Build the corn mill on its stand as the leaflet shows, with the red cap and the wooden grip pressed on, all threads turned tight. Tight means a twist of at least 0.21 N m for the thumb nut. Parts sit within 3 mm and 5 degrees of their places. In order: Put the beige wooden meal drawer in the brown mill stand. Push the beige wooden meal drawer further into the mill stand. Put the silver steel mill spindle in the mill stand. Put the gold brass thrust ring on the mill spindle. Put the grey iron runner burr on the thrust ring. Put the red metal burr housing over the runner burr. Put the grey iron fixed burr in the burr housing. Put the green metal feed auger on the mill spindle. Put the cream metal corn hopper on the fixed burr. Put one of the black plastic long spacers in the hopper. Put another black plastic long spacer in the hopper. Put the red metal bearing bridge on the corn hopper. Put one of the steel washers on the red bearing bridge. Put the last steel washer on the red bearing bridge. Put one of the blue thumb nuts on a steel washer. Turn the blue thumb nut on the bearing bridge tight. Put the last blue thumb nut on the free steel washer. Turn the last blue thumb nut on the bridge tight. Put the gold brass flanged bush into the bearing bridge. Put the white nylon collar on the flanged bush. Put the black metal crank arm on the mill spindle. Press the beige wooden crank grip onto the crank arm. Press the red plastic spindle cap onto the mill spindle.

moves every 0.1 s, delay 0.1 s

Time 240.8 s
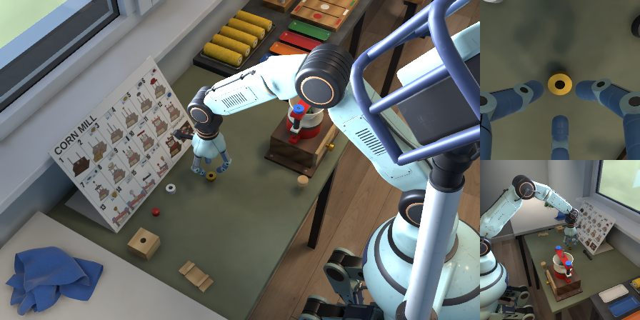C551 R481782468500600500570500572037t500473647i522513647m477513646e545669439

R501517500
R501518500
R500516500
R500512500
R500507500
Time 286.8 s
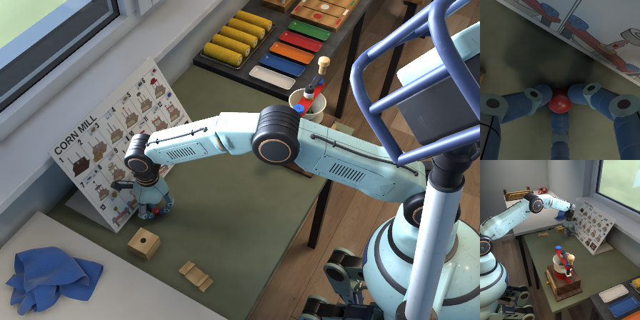C551 R442794438500600500549500587018t500483647i515509647m485509648e522700426

Rt500507495i489494493m511493493
Ri490494495m510494494
Ri491495495m510495495
hold
hold
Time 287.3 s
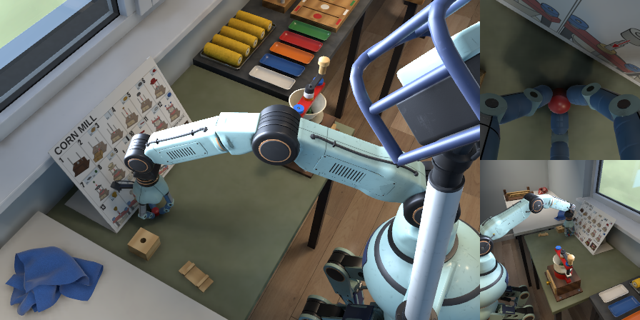C551 R443794438500600500549500587017t500483646i514508646m486508646e522700426

R501485500
R505470501
R520465510
R536466521
R545468527
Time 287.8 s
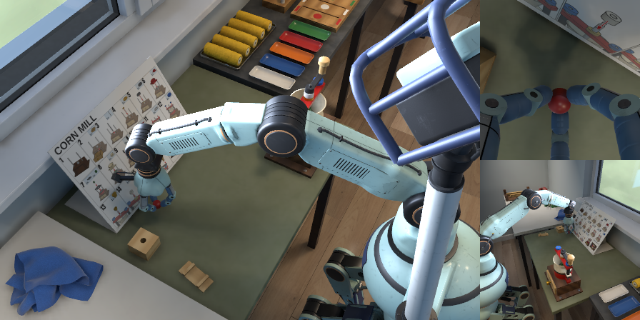C551 R444786439500600500549500587017t500483646i514508646m486508646e526690427

R549471529
R550472529
R550472530
R550473530499501499500
R551473530
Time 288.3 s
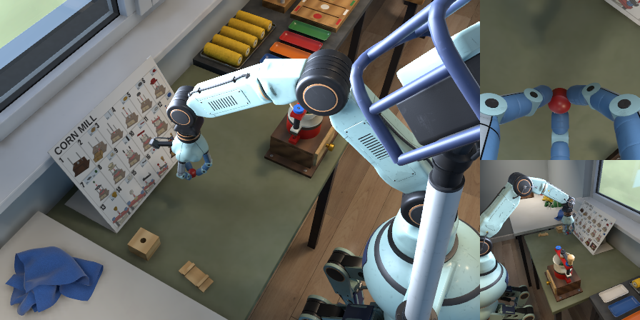C551 R472768455499600500549501587017t500483646i514508646m486508646e546665432

R550473530
R549473530
R550472530
R550472530
R549473530499500499500
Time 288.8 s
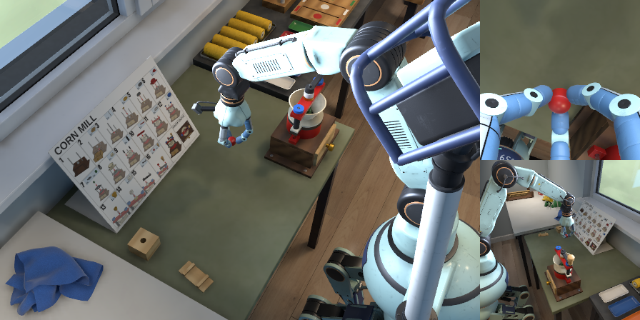C551 R499753472499600499550502587017t500483646i514508646m486508646e566651433

R549473530
R549473530
R550473530
R550473530
R548473529
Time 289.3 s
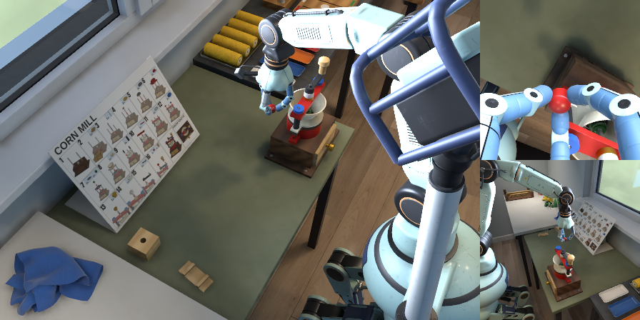C551 R524739486499600497550503587017t500483646i514508646m486508646e581643430

R545475528500500499500
R540481525
R530491519
R518501512i492495496m509494495
R509504506
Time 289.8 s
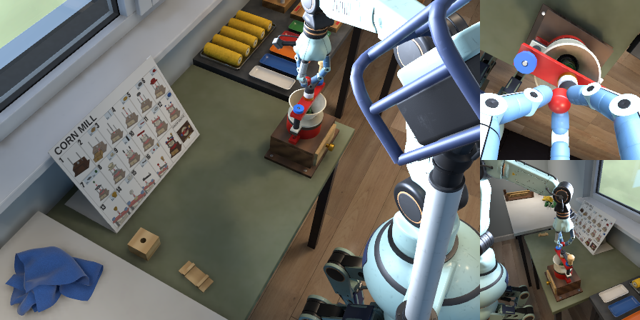C551 R548727501499600497550503587017t500483646i514508646m486508646e588641429

hold
hold
hold
R499501501499500500500
R499503502498500501500
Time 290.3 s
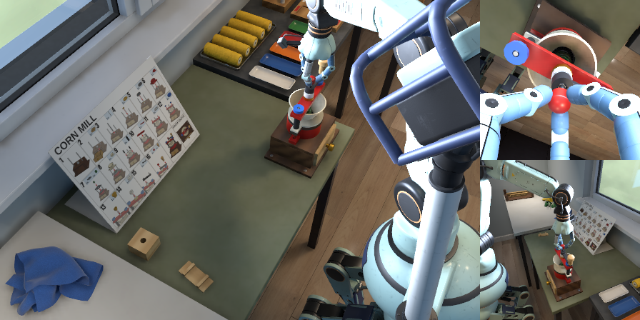C551 R551728503500600497550503587017t500483646i514508646m486508646e588641430

R499504502497500502500
R499505501
R499505501
R499505500499500500500
R500505500
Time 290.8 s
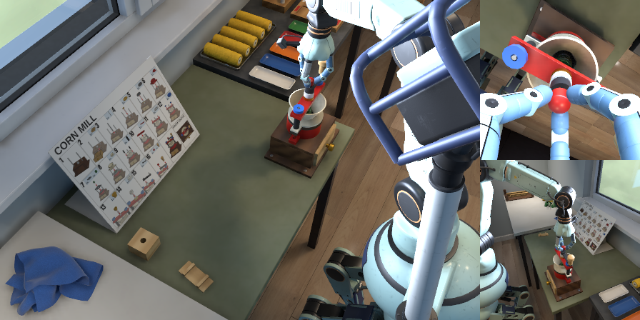C551 R550730503498600494550507587017t500483646i514508646m486508646e587642433

R500505500
R500500500
Rt500508496m507495496
hold
hold
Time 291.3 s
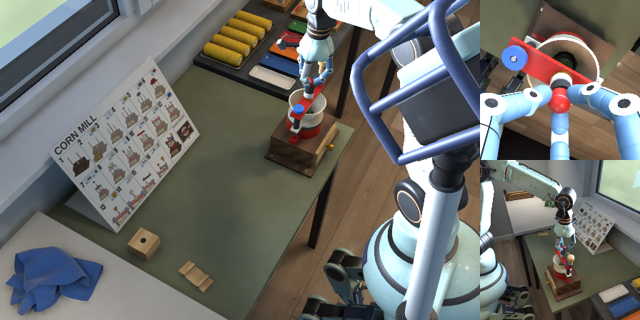C551 R550731503498600493550507586017t500483646i515507646m486508645e586643433

hold
hold
R501496500
R501493500
R500494500
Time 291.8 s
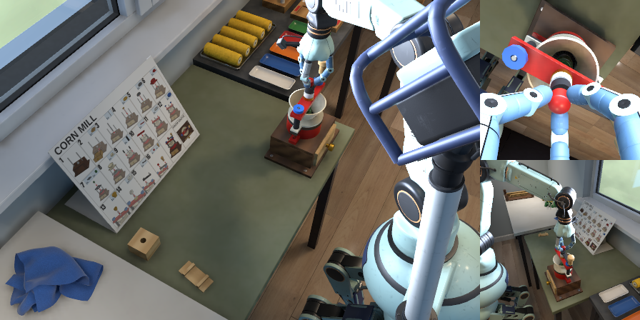C551 R550731503498600493550507586017t500483646i514508646m486508646e586643433

hold
hold
hold
R500502500500500501500
R500504500500500502500
R500505500500500502500
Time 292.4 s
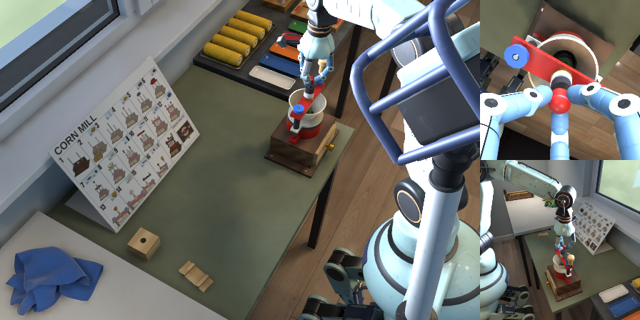C551 R550729503497600493550508586017t500483646i514508646m486508646e587642433

R500505500500500502500
R500505500
R500506500
R500500500
hold
